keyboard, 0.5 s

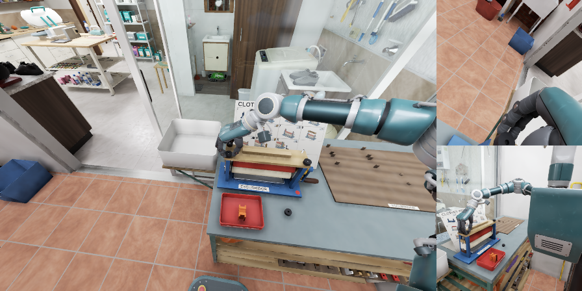R 38 422 368, -1 100 -1, -99 -1 14, 17, tips 15 30 124, 25 61 126, 7 63 126, -9 41 57, -21 41 52. Base. Camera 623, 0 72 69, 100 0 0

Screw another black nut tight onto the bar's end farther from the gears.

> a1 f2 e33 x15 thumb 0 -4 1 index 0 2 0 middle 0 1 0 ring -1 3 -2 little 0 1 -1
